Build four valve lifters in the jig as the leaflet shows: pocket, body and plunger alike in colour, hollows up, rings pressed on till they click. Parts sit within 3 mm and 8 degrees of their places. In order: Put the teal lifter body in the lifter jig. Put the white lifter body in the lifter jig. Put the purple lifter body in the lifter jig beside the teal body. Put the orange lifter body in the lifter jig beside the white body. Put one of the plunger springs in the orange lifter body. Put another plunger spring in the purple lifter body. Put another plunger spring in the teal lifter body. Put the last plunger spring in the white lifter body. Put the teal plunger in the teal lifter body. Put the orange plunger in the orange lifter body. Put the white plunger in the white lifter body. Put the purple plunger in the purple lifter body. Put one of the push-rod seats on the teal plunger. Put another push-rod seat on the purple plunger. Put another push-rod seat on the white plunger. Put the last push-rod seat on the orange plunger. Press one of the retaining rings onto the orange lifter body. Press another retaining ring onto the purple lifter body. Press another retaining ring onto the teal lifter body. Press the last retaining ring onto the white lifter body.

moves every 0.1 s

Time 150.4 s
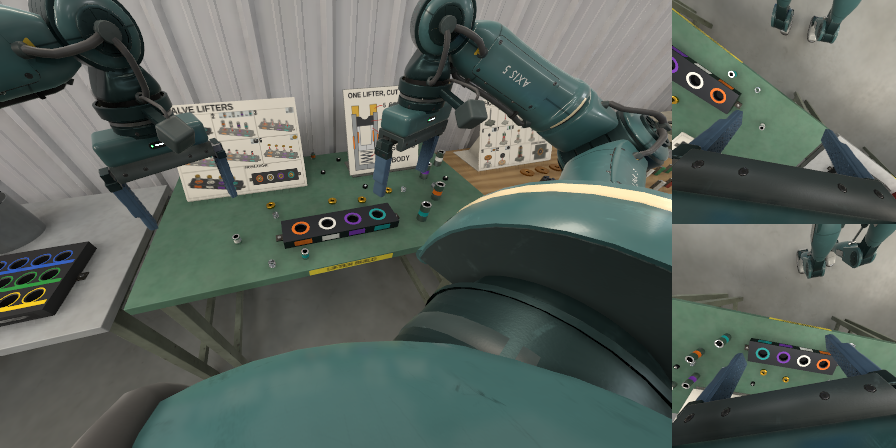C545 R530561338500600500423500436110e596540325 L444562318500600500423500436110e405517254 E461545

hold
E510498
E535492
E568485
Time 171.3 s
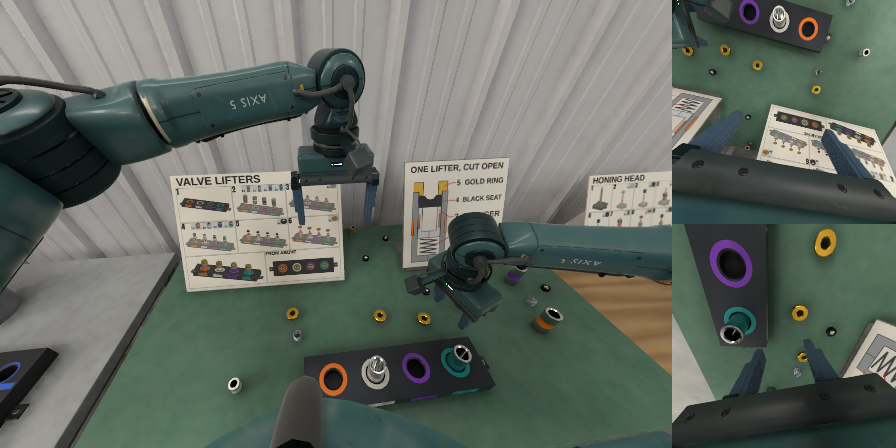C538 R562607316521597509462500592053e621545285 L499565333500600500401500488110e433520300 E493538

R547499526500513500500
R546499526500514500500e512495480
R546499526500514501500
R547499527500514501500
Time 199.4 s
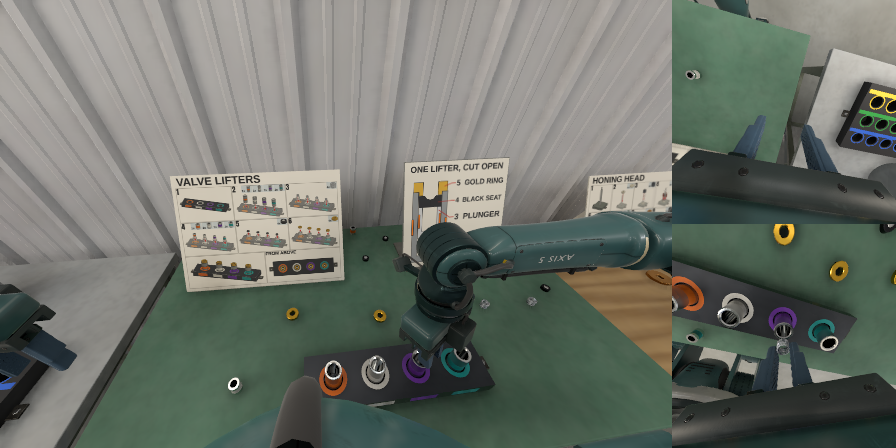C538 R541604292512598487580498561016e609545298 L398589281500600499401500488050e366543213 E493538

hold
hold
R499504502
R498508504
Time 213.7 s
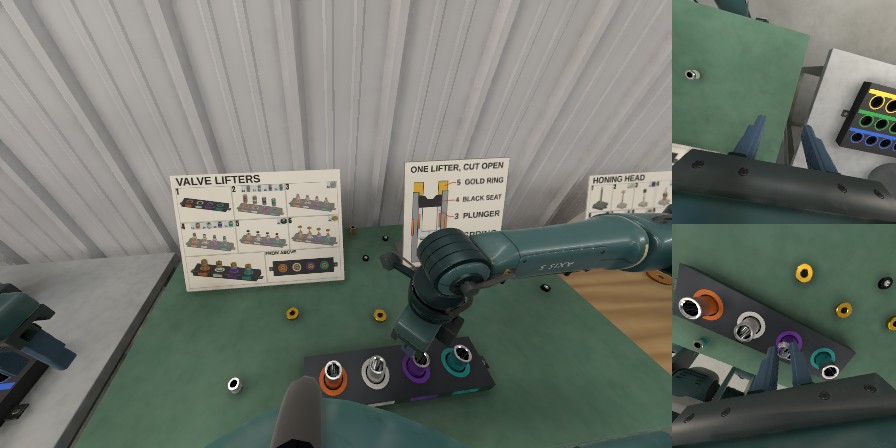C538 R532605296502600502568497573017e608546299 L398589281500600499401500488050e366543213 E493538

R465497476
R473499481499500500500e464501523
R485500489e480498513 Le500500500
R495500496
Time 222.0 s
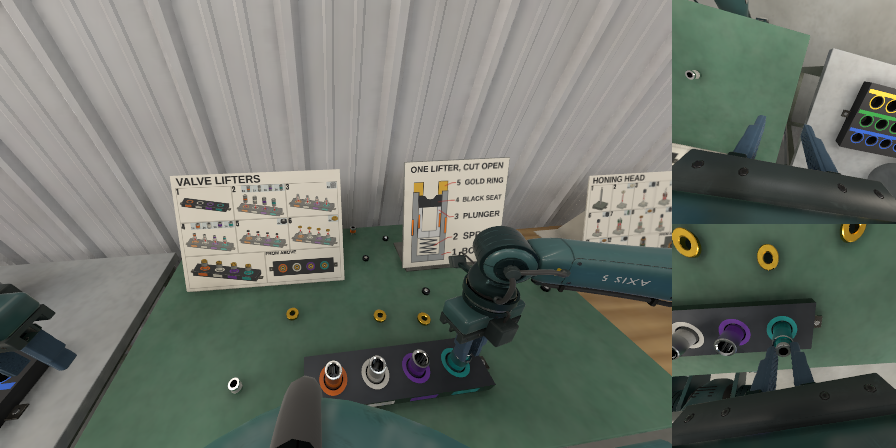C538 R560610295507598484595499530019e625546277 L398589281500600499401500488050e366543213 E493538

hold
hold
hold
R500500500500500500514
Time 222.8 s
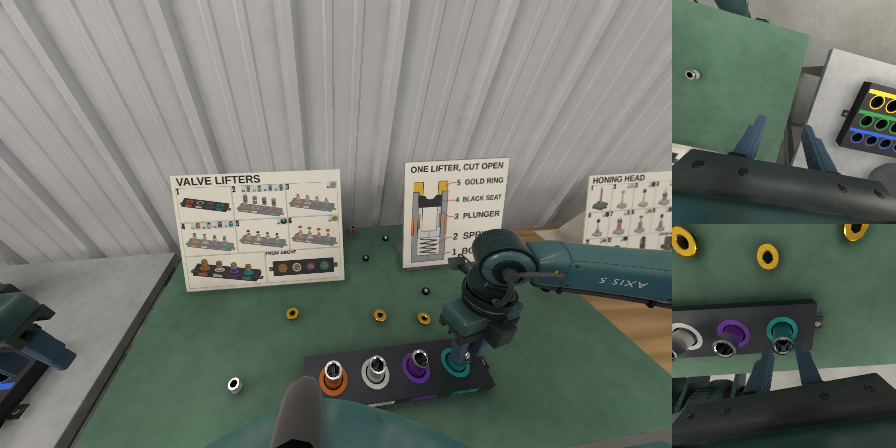C538 R560611295507598484595498530030e625547277 L398589281500600499401500488050e366543213 E493538

R495494512502499501500e495496508
R490493524504498501500e492497515
R485497537506496502500e487499522
R482502546507495503512e484500525
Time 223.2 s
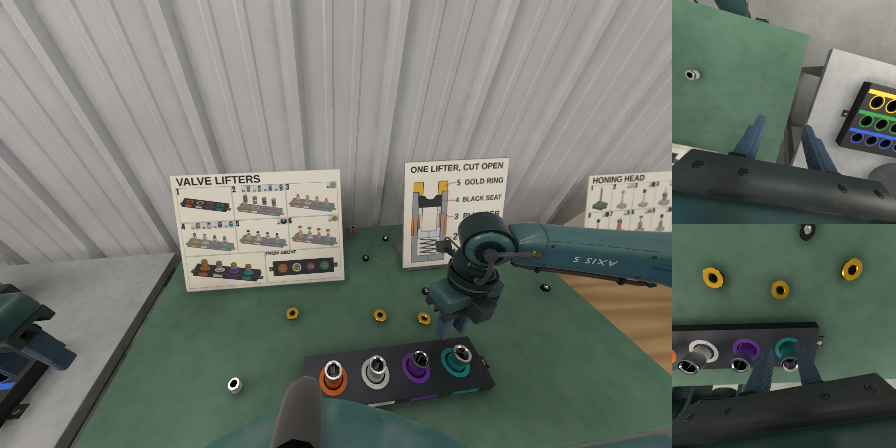C538 R556609305505599489594498533030e622546283 L398589281500600499401500488050e366543213 E493538

R480505550507495503500
R479505550508496503500
R479504551508496503500
R478504551508495503500
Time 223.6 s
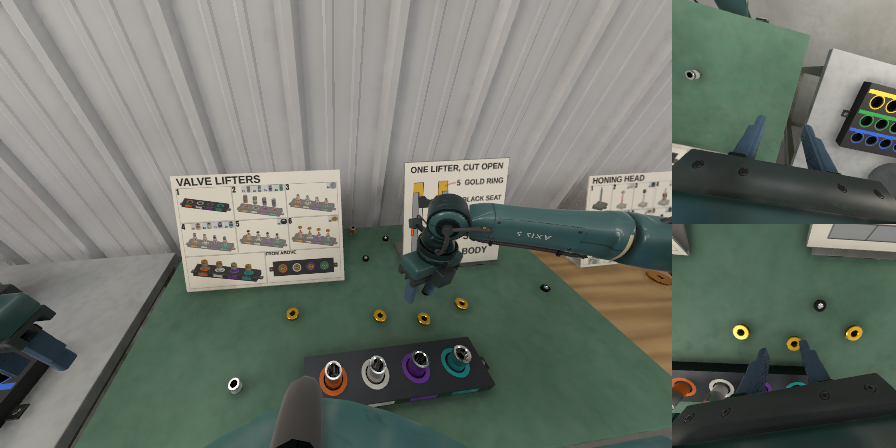C538 R546611329501600501592498540042e613547294 L398590281500600499401500488050e366543213 E493538

R478504551509495504500
R479503551509495504500e479502519
R479502551508495504500e476500520
R478502551508495504500
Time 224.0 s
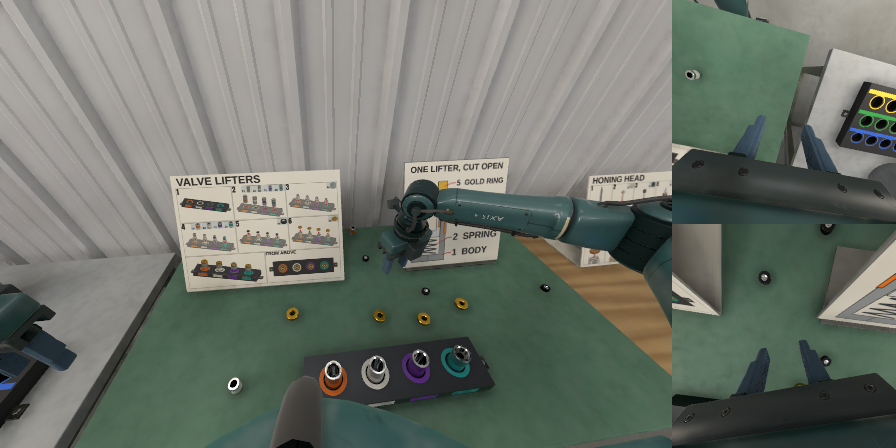C538 R537611350496599512589498547042e603548303 L398589281500600499401500488050e366543213 E493538

R478503551508495504500
R479502551508495505500
R479502551508496505500
R479502551509496505500
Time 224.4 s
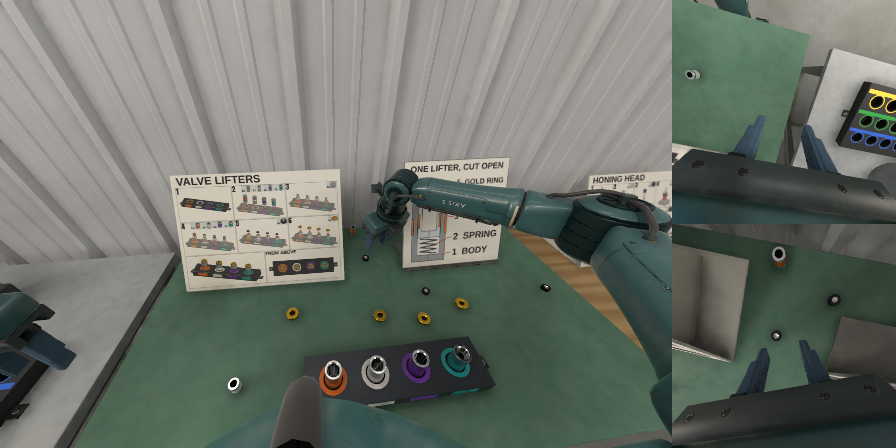C538 R527612372488597522585499552042e592550310 L398589281500600499401500488050e366543213 E493538

R478502551508495504500
R479503551508495504500
R479502552508495505500
R481502547507496505500
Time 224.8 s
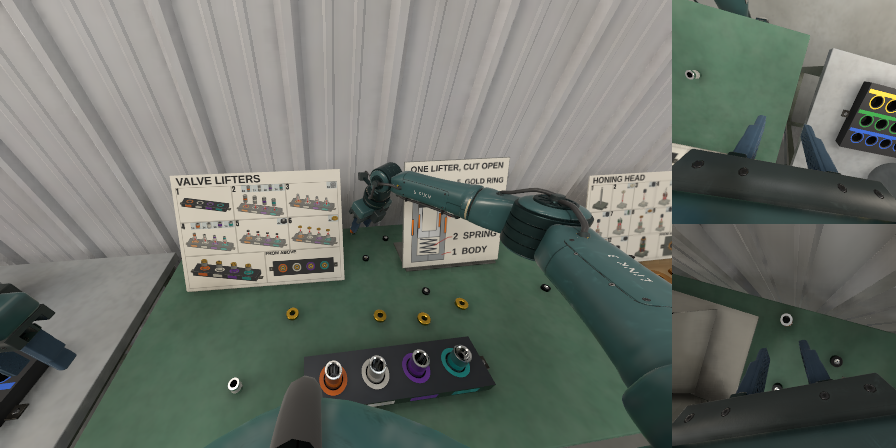C538 R519612391481594530582498558042e576554315 L398589281500600499401500488050e366543213 E493538

R484502538506497504500
R490502525505498503500
R496501512
R500500503501500500500
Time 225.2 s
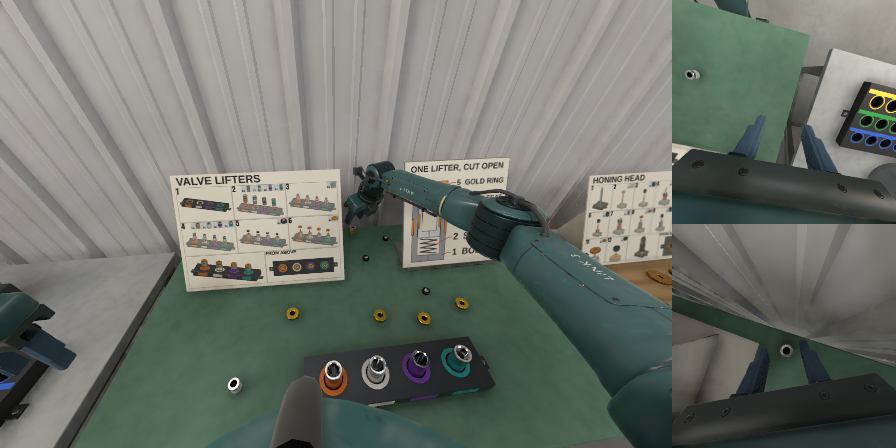C538 R515613402476591534579498561042e564556317 L398589281500600499401500488050e366543213 E493538

hold
hold
R500509501
R500517501500500500494
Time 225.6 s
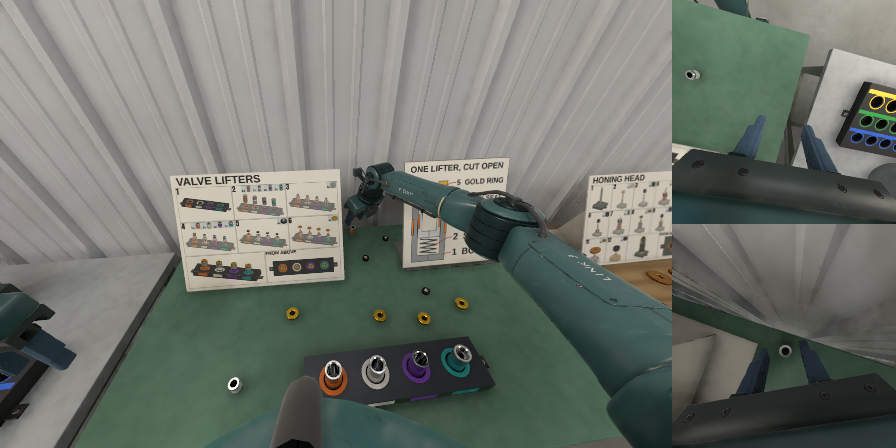C538 R515615402476591534579498561042e563556317 L398589281500600499401500488050e366543213 E493538

R499520500
R500517500500500500489
R500513500
R500508500
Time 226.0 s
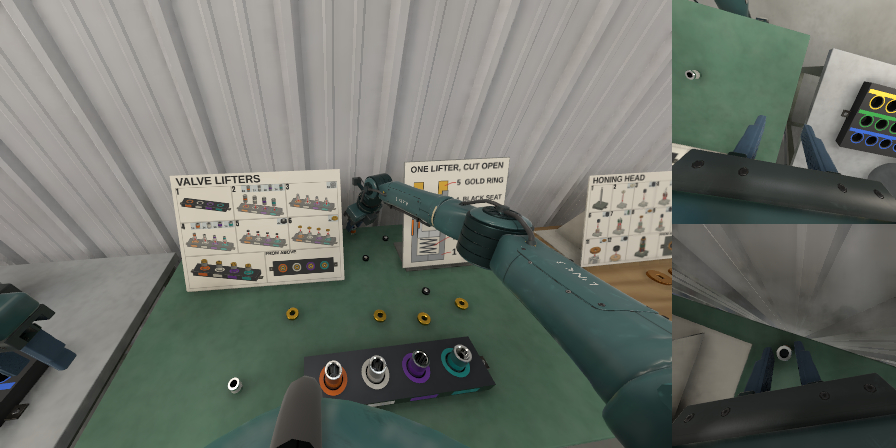C538 R514622402476591534579498561029e561560317 L398589281500600499401500488050e366543213 E493538

R500504500
hold
hold
R500500501500500500471
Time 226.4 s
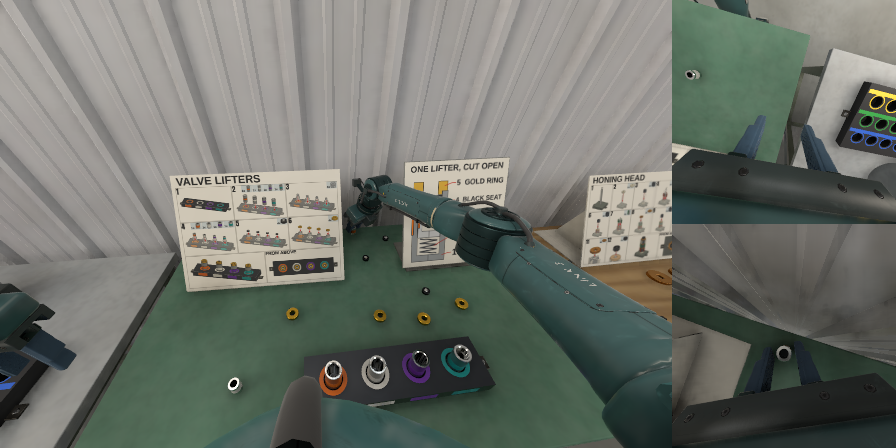C538 R515622402476591534579498561029e561560317 L398589281500600499401500488050e366543213 E493538

hold
hold
hold
hold
hold
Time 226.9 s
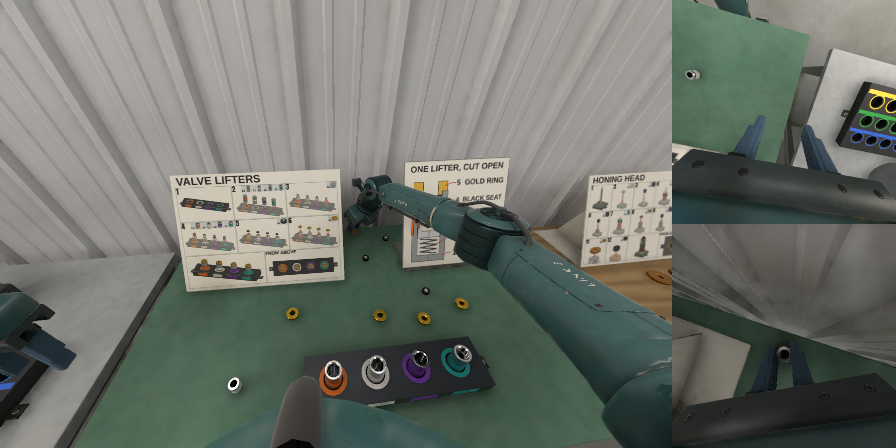C538 R515622402476591534579498561018e560560317 L398589281500600499401500488050e366543213 E493538

R500491495500499500500
R500482487500497500500
R502480473500493500500
R502485459500489500500
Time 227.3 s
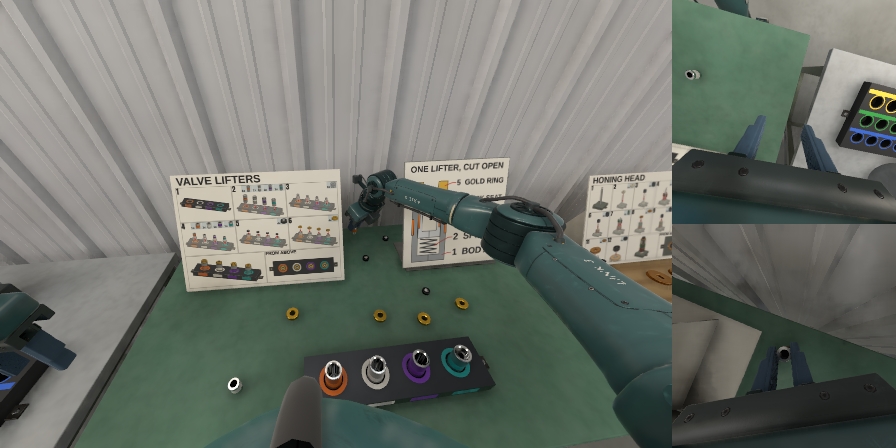C538 R515616394474591533575497566018e570558316 L398589281500600499401500488050e366543213 E493538

R502488450499487500500
R502489446499486500500
R501490445499486500500e539491485
R499490445499485500500
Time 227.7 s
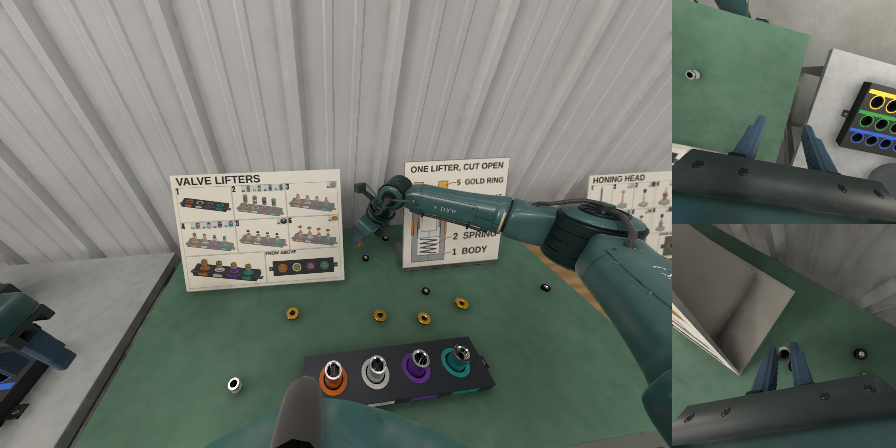C538 R516612372469591527561497580018e589555310 L398589281500600499401500488050e366543213 E493538

R498490445499485500500
R497491445499485500500
R495491445499485500500
R493491446499485500500
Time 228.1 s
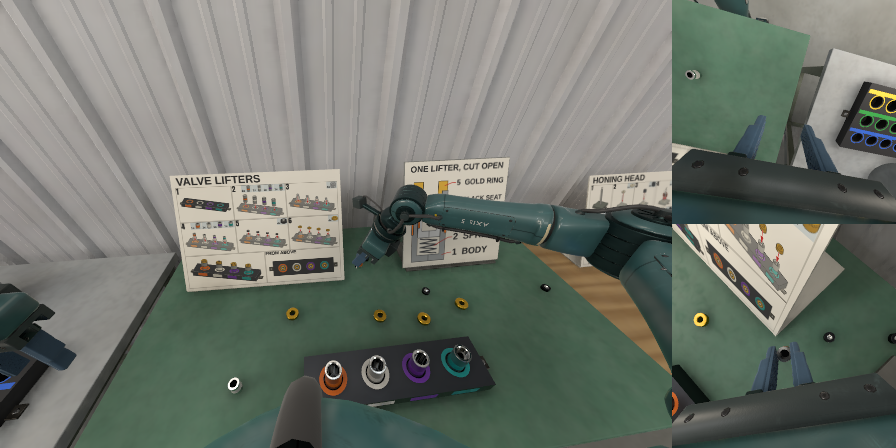C538 R515609352464591520544498590018e600553305 L398589281500600499401500488050e366543213 E493538

R492492446499485500500
R492492445500485500500e511496492
R492493445500485500500e508495494
R491493445499484500500e504496497
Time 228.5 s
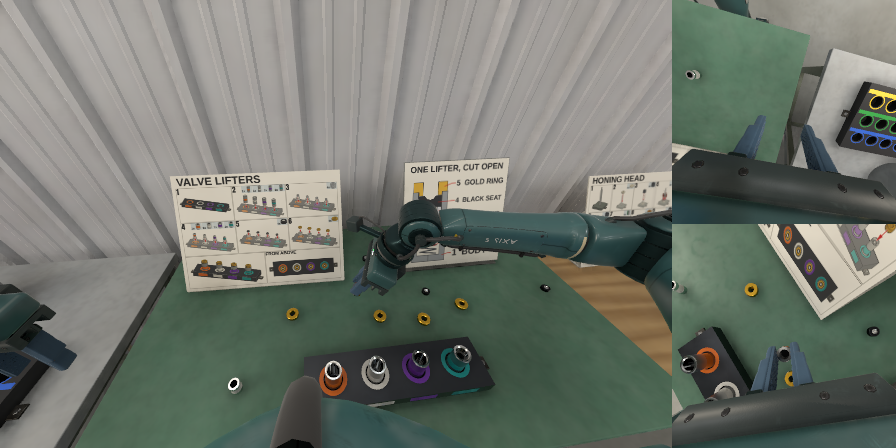C538 R511606326461591511522497598018e605551301 L398590281500600499401500488050e366543213 E493538

R491493445499484500500e503499498
R491493445499485500500e501500500
R492493446499485500500e497498503
R492494447499485500500
